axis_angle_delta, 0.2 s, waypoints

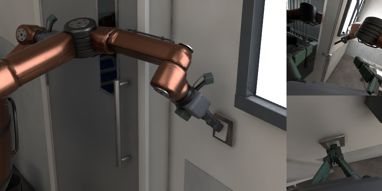R 665 -500 1215, 71 1 -71, 0 -100 0, 0. L 490 -10 1351, 39 -92 -7, -92 -39 1, 138. Camera -237 -1429 1858, 52 76 -39, 82 -57 0

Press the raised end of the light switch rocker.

right position: -3.6 0.0 0.4; rotation: -0.34 -0.94 -0.01 0.5; gripper: 4.3
left position: 0.3 0.0 -0.1; rotation: 0.29 0.90 0.32 0.1
